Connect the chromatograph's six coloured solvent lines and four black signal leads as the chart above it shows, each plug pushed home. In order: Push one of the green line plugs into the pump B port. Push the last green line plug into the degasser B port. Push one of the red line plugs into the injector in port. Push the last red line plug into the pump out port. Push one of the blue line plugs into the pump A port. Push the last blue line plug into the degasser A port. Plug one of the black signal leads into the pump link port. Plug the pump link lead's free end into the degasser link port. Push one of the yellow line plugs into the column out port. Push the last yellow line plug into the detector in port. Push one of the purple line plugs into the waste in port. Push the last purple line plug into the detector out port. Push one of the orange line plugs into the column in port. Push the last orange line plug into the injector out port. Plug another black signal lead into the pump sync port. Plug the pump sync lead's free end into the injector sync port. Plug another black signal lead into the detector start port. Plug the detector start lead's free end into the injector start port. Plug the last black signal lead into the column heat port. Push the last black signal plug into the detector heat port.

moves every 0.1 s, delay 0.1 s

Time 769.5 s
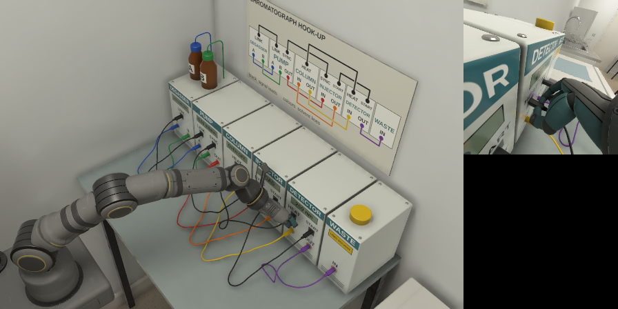C543 R538760464540586532562500422002t516529590i517548592m506539552e434699433

Rt501507498i500491495m500500501
R500500500499500501500t500502499i500497498
R500499500498500502500t499500500i499500500m500499500
R500500500497500503500t500499500i501501500
R500499500497500504500t500498500i500502500m500500499
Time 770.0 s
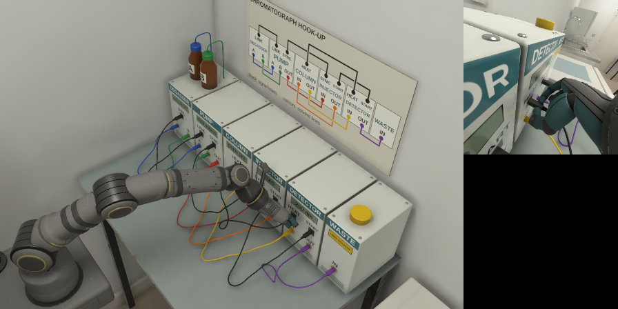C543 R538760464538587531562500422004t516527591i517550593m506538552e435700433

R499498499498500504500t500498499i500502499
R498497498498500503500t499494499i499507499m500500502
R496494496498500503500i499506499m500499505
R494491495t499497501i499504500
R495492496499500502500t499500501i499501500m500499507
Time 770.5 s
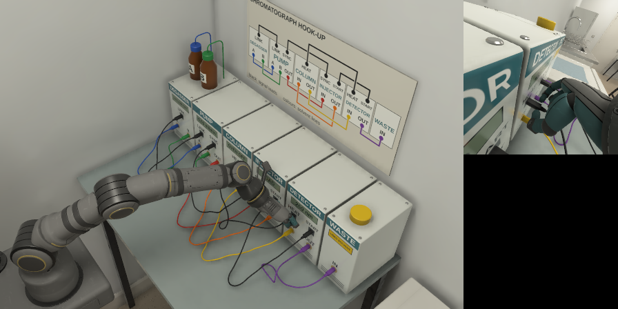C543 R537759463535590528563500422013t515522590i516556592m506537555e435700433

R496495497499500501500i499500500m500499506
Ri499500500
Rm499500503
hold
hold
R496498497t499494500i499505500
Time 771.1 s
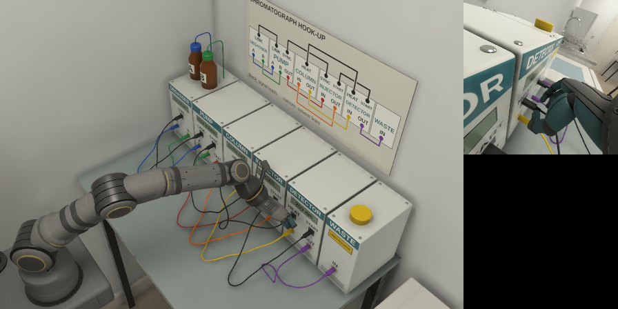C543 R536757462534590527563500422012t515523591i515556592m505536562e434699433

R490496492499500501500t499493501i499507500
R481493485497499502500
R472490478495498503500t500497500
R460487470491498505500t500499499
R451485463489497507500
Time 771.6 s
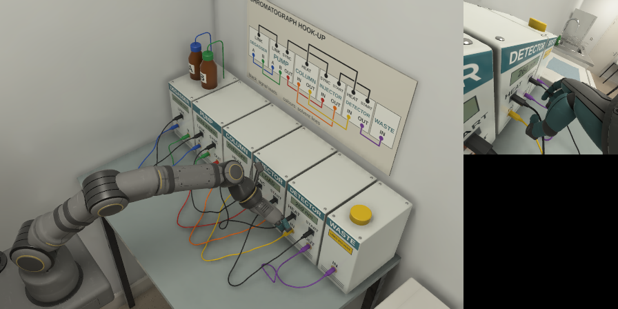C543 R529755456532592524564498423022t514516591i514563592m505536562e428691429

R444483458488498508500
R441482456489499509500
R440482455491501508500
R441483456494503507500
R446484460498503505500
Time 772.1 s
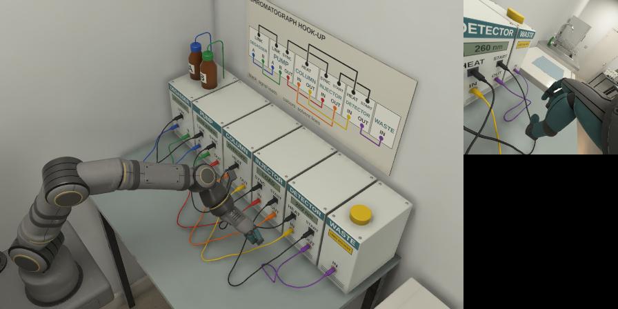C543 R507749439523597511565494424022t514516591i514563592m505536562e409678425

R453486465501504504500
R462489471504503503500
R471492477505503502500
R480494484505502501500
R487496490
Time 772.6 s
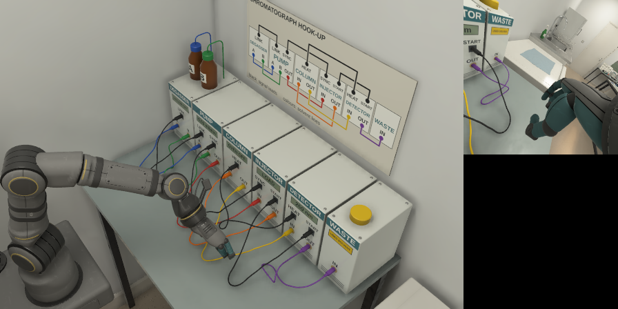C543 R492744428520597514562498422022t514516591i514563592m505536562e392672427

R493497494
hold
hold
hold
hold
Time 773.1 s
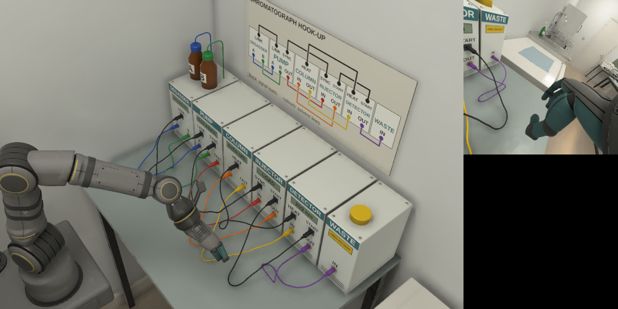C543 R491744426520597516562500421022t514516591i514563592m505536562e390672428

hold
hold
hold
hold
hold
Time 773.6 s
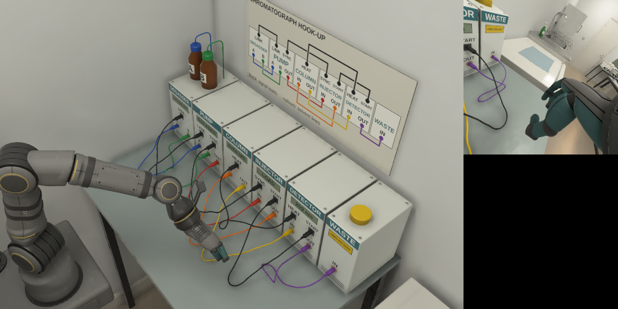C543 R491744426520597516562500421022t514516591i514563592m505536562e390672428

R500500500
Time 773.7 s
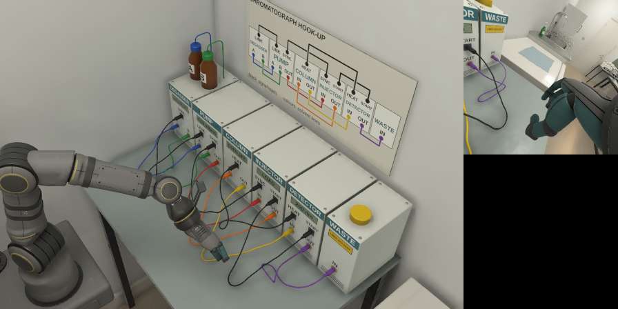C543 R491744426520597516562500421022t514516591i514563592m505536562e390672428

done
